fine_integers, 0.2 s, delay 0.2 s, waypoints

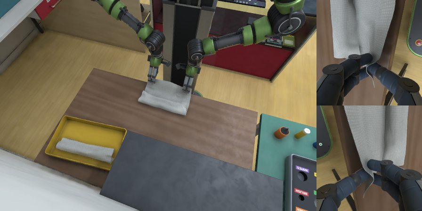R 176 -111 48, 56 -3 -83, 83 -4 56, 0, tips 0 -5 143, 12 6 145, -12 5 145. L 185 82 48, 56 -3 -83, -83 4 -56, 0, tips 0 5 146, 12 -4 148, -12 -4 147. Base. Camera 763 120 902, -45 -16 -88, -29 96 -2
17642,-11146,4759,19239,18366,5595,0,0,-525,14258,1152,561,14476,-1151,543,14462,18479,8245,4841,-18399,19360,-5913,0,0,472,14604,1151,-366,14759,-1151,-365,14717,0,0,0

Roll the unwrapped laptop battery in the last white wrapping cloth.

19954,-11210,7717,19883,19024,4650,0,0,876,13460,1152,-554,13958,-1151,-615,13945,20876,8167,7798,-19030,20060,-4894,0,0,-1835,13287,1151,1574,13727,-1152,1370,13803,44,0,0
